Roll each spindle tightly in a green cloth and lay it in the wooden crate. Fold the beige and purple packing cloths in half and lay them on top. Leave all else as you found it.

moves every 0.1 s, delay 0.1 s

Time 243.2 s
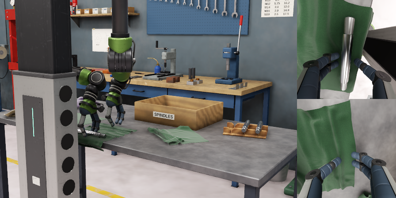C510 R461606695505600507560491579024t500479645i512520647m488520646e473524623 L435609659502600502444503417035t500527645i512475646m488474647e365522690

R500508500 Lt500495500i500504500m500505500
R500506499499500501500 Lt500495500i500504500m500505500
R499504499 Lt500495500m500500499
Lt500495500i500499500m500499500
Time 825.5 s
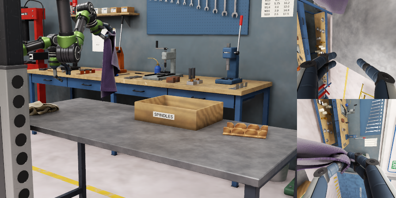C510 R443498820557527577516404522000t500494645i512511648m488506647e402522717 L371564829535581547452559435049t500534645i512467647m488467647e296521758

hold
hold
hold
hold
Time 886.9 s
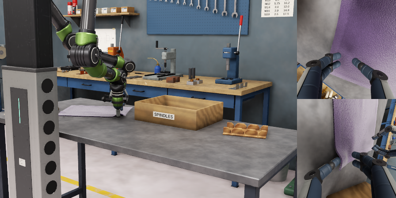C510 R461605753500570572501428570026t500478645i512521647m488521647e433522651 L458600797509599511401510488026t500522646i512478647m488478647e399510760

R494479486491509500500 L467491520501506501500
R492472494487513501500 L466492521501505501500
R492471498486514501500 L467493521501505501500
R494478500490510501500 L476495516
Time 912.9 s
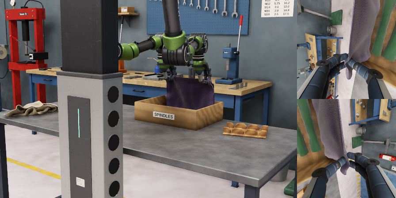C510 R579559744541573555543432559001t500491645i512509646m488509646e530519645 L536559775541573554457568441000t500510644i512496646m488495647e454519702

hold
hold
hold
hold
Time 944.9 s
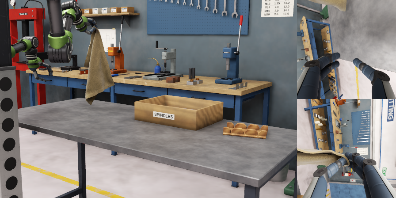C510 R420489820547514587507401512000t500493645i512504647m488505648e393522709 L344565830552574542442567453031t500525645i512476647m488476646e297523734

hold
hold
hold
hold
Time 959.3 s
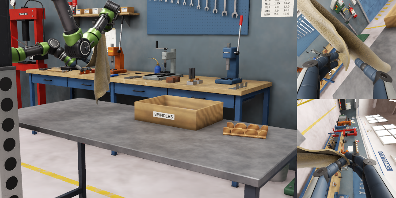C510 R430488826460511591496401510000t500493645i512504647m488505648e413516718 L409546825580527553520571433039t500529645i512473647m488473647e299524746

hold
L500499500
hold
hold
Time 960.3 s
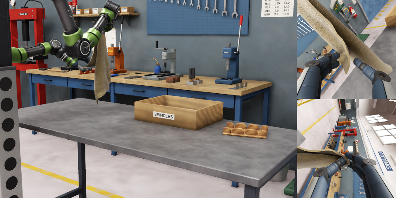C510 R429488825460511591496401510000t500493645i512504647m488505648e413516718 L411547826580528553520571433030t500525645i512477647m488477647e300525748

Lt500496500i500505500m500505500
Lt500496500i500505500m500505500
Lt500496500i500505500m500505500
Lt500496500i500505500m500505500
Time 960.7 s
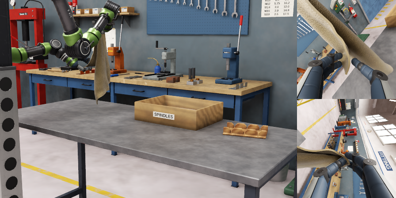C510 R429488825460511591496401510000t500493645i512504647m488505648e413516718 L411547826580527553520571433020t500520645i512483647m488483647e300525748

Lt500496500i500505500m500505500
Lt500496500i500505500m500505500
Lt500496500i500505500m500505500
Lt500496500i500505500m500505500
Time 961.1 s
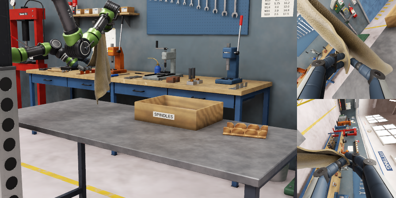C510 R429488825460511591496401510000t500493645i512504647m488505648e413516718 L411547826580527553520571433010t500515645i512488647m488488647e300525748

Lt500496500i500505500m500505500
Lt500496500i500505500m500505500
Lt500496500i500506500m500506500
Lt500495500i500506499m500506499
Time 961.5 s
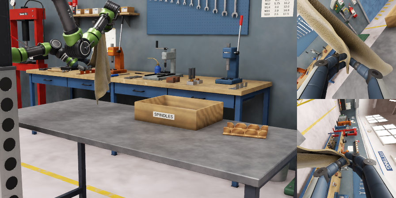C510 R429488825460511591496401510000t500493645i512504647m488505648e413516718 L411547826580527553520571433002t500512646i512493647m488493647e300525748

Lt500494500i500507499m500507499
Lt500491496i500508496m500508496
Lt500482491i500516493m500516493
Lt500475486i500521489m500521489
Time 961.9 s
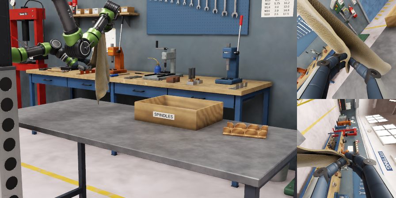C510 R429488825460511591496401510000t500493645i512504647m488505648e413516718 L411547826580527553520571433000t500512647i512494648m488494648e300525748

Lt500476487
hold
hold
hold
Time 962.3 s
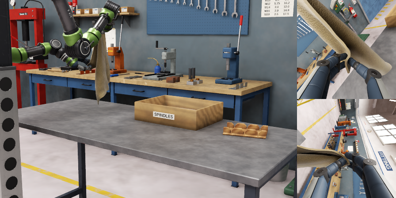C510 R429488825460511591496401510000t500493645i512504647m488505648e413516718 L411547826580527553520571433000t500511646i512494648m488495648e300525748

hold
hold
hold
hold
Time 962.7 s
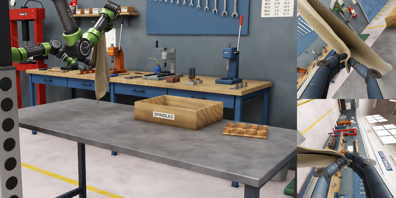C510 R429488825460511591496401510000t500493645i512504647m488505648e413516718 L411547826580527553520571433000t500511646i512494648m488495648e300525748

hold
hold
hold
hold
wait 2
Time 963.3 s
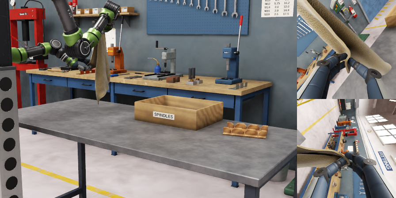C510 R429488825460511591496401510000t500493645i512504647m488505648e413516718 L411547826580527553520571433000t500511646i512494648m488495648e300525748

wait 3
R502500498500501500500 L500496501502500501500
R506500497499503500500 L501492504504500503500
R512501495499505499500 L502486508506500504500
R517502494498507499500 L503481510508500506500
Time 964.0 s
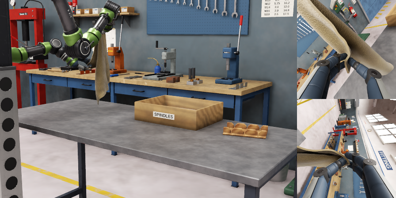C510 R431488825462511592496401510000t500493645i512504647m488505648e413516718 L411545827580527554519573435000t500511646i512494648m488495648e301525748

R521503492498509499500 L503477513509500507500
R524504491498510499500 L502473515510499508500
R525504490498511500500 L501471517511498508500
R526504490498511499500 L499471517511497509500
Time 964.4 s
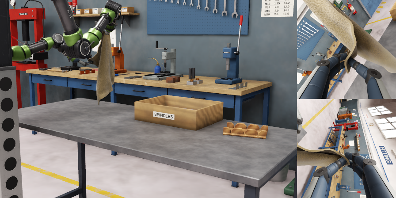C510 R438490823471513595496401513000t500493645i512504647m488505648e414517716 L412538832577528557513581442000t500511646i512494648m488495648e304525751

R525503490498511500500 L498471517510497508500
R525503489498511499500 L498471517510496508500
R524504489498511500500 L499471517510496508500
R525506490497511501500 L502471516510496509500
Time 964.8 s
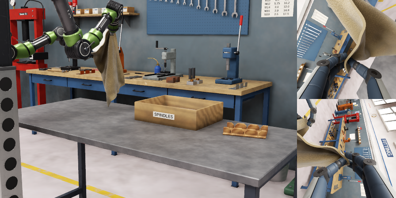C510 R447491820483516597497401516000t500493645i512504647m488505648e414517714 L411529838573528563507588453000t500511646i512494648m488495648e308524755

R524508491497511502500 L506471515510497510500
R524510492497511503500 L510472514510497510500
R523512492497511504500 L512472513510497510500
R523514492497511505500 L513471512510497510500
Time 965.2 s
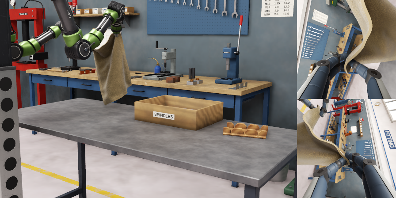C510 R455494818495519598502402519000t500493645i512504647m488505648e414518713 L414520843567528568499593463000t500510646i512494648m488495648e314524760

R522514492498511505500 L512471510509497510500
R521515492498510505500 L511470509508497509500
R520514492498510505500 L510471508507496508500
R518512493498509504500 L508473507507496507500
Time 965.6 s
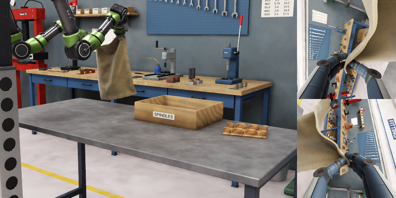C510 R462499816504521598509403521000t500493645i512504647m488505648e414518711 L417512846563528573490595471000t500510645i512494648m488495648e323521766

R514510494498507504500 L506477505506497506500
R510507495498505503500 L503482503504497504500
L501489501
R502501498 L500494500501499501500
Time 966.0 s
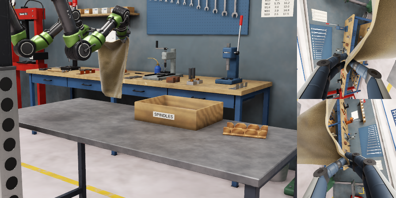C510 R468503814511524596516404522000t500493645i512504647m488505648e415519710 L420504849557528577484596477000t500510645i512494648m488495648e330519769

R500500499500501500500
hold
hold
hold
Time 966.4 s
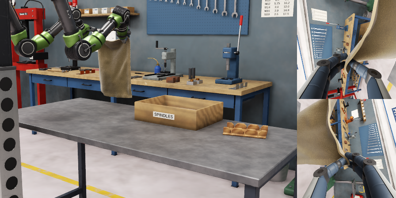C510 R469503813512525596516404522000t500493645i512504647m488505648e415519710 L420503849557528578484596478000t500510645i512494648m488495648e331518769

hold
hold
R498498499
hold
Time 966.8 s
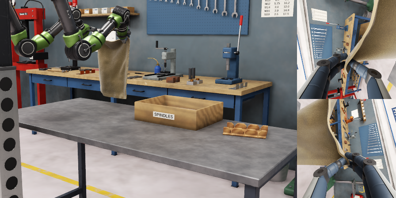C510 R469503813512524596516404522000t500493645i512504647m488505648e415519710 L420503849557528578484596478000t500510645i512494648m488495648e331518769

hold
R498499499
hold
hold
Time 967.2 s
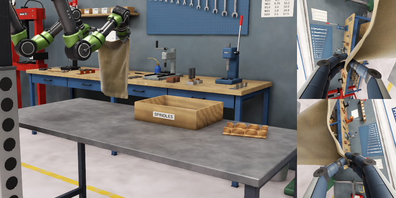C510 R468503813512524596516404522000t500493645i512504647m488505648e415519710 L420503849557528578484596478000t500510645i512494648m488495648e331518769

hold
hold
hold
hold
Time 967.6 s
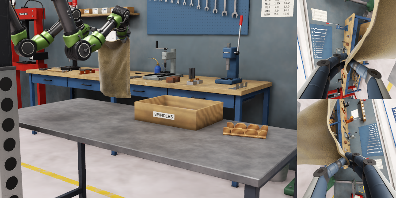C510 R468503813512524596516404522000t500493645i512504647m488505648e415519710 L420503849557528578484596478000t500510645i512494648m488495648e331518769

hold
hold
hold
hold
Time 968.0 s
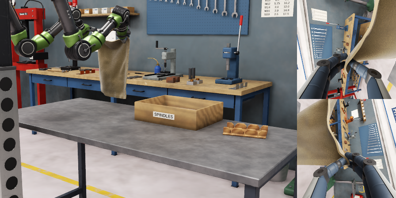C510 R468503813512524596516404522000t500493645i512504647m488505648e415519710 L420503849557528578484596478000t500510645i512494648m488495648e331518769

hold
hold
hold
hold
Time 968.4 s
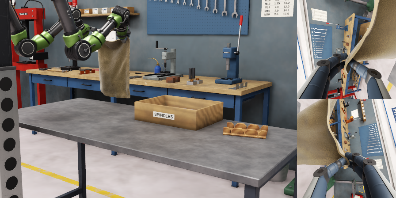C510 R468503813512524596516404522000t500493645i512504647m488505648e415519710 L420503849557528578484596478000t500510645i512494648m488495648e331518769

hold
hold
hold
hold
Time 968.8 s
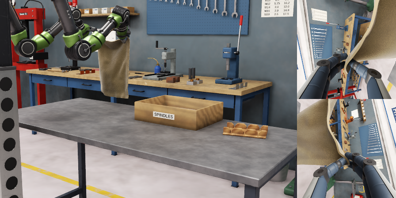C510 R468503813512524596516404522000t500493645i512504647m488505648e415519710 L420503849557528578484596478000t500510645i512494648m488495648e331518769

hold
hold
hold
hold
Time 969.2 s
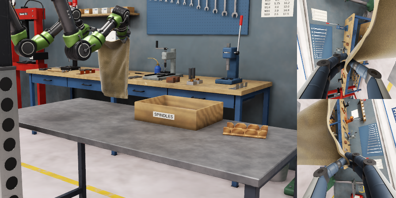C510 R468503813512524596516404522000t500493645i512504647m488505648e415519710 L420503849557528578484596478000t500510645i512494648m488495648e331518769

hold
hold
hold
hold
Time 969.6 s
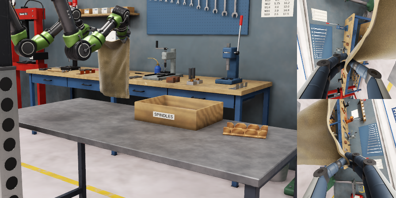C510 R468503813512524596516404522000t500493645i512504647m488505648e415519710 L420503849557528578484596478000t500510645i512494648m488495648e331518769

hold
hold
hold
hold
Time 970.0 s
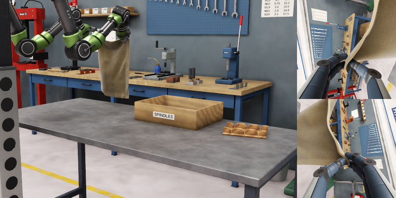C510 R468503813512524596516404522000t500493645i512504647m488505648e415519710 L420503849557528578484596478000t500510645i512494648m488495648e331518769

hold
hold
hold
hold
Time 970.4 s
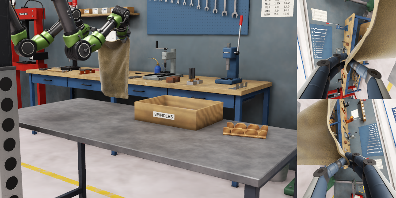C510 R468503813512524596516404522000t500493645i512504647m488505648e415519710 L420503849557528578484596478000t500510645i512494648m488495648e331518769

hold
hold
hold
hold
R498504498499500500500 L498504498499500500500
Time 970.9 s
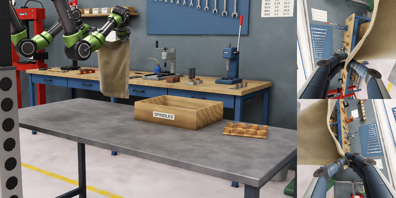C510 R468503813512524596516404522000t500493645i512504647m488505648e415519710 L420503849557528578484596478000t500510645i512494648m488495648e331518769

R497510496499500501500 L496510496499500501500
R495519493497501502500 L495519494497500502500
R494525490496501503500 L493525491496500503500
R492531488495501503500 L492531489495500503500
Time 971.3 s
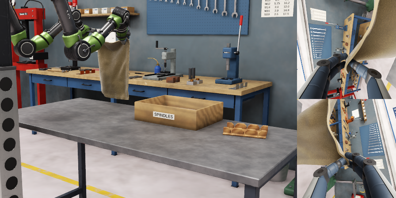C510 R468506813512526596517404524000t500493645i512504647m488505648e414519709 L419506848557529577483596477000t500510645i512494648m488495648e330519768

R491534486495501503500 L490534487495500504500
R489535484495501503500 L488536484495500504500
R487534481495501503500 L486535482495500504500
R485533478494501504500 L484533478495500504500
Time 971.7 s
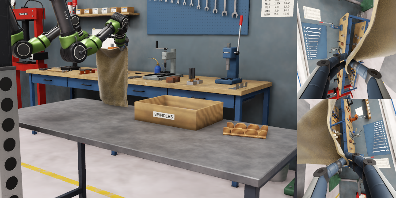C510 R466517808513532594521406529000t500493645i512504647m488505648e410521704 L417517844555535575479593471000t500510645i512495648m488495648e326521765

R483531476494501503500 L483530477495500504500
R482529475495501503500 L482529475495500504500
R482528474495501503500 L482529475495500503500
R482528474495501503500 L482529474495500503500
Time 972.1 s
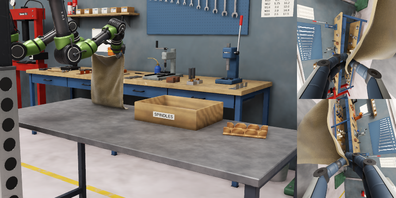C510 R461527801512538592525409534000t500493645i512504647m488505648e404523698 L412527837553542573475591466000t500510645i512495648m488495648e319523761

R482528474495501503500 L482528474495500503500
R482529474495501503500 L481528474495501504500
R482529475495501503500 L481528475495501504500
R482529475495501503500 L481529475495500504500
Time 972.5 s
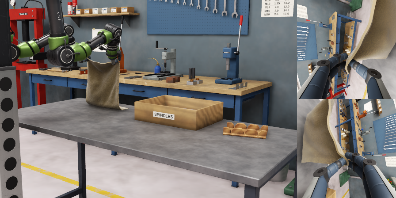C510 R455537793512543589528412539000t500493645i512504647m488505648e397524690 L406537829552548571472588461000t500510645i512495648m488495648e312524756

R482529475495501503500 L482529475496500503500
R482529475495501502500 L482530475496500503500
R482530475496501502500 L482530476496500502500
R482530475496501502500 L482530476497500502500
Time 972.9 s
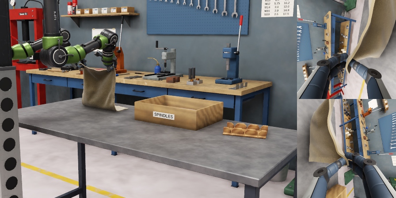C510 R450547785511548587531415543000t500493645i512504647m488505648e390525684 L400547821550553568468585457000t500510645i512495648m488495648e304525751

R483530475496501502500 L483531476497500502500
R483530476496502502500 L483531476497500503500
R483531476496502502500 L483531476496500503500
R483531476496502501500 L483531476
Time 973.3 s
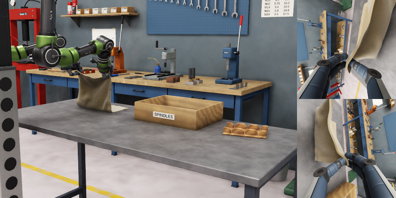C510 R444557777512553584534418546000t500493645i512504647m488504648e384524677 L395557813549557566466582454000t500510645i512495648m488495648e297524748

R483531476496501501500 L482531476496500502500
R483530476496501501500 L482531476497500502500
R483530475496501502500 L483530476496500502500
R483530475497501502500 L483530476497501503500
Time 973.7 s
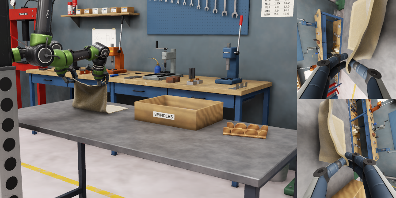C510 R439567769512556582536421549000t500493645i512504647m488504648e378523671 L390567806547561564464579451000t500510645i512495648m488495647e290524745

R483531475497501502500 L483530476497501503500
R482531476497501501500 L482531476497501502500
R482530476497501501500 L482531476497500502500
R482530475497501501500 L482530476
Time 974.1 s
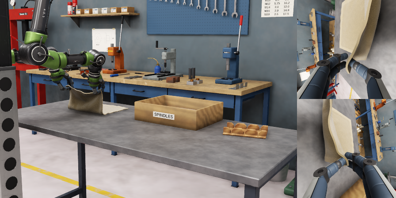C510 R434577762512559580538423552000t500493645i512504647m488504648e373521666 L384577798546564562462577449000t500510645i512495648m488495647e284523744

R482530475497501501500 L483530475497500502500
R483530475497501501500 L482530475
R483530475497501501500 L483530475497500502500
R483530475497502501500 L482530475
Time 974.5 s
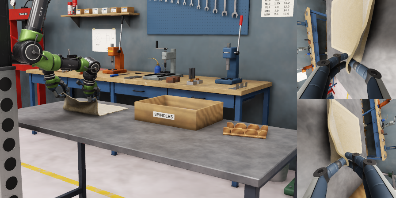C510 R428587754512562577539425554000t500493645i512504647m488504648e368519662 L379588790544567560460575446000t500510645i512495648m488495647e279521744

R482530475497501501500 L482530475497500502500
R481528475496502500500 L482528475
R481527474496502500500 L481527474497500502500
R481523474496502500500 L481524475497500502500
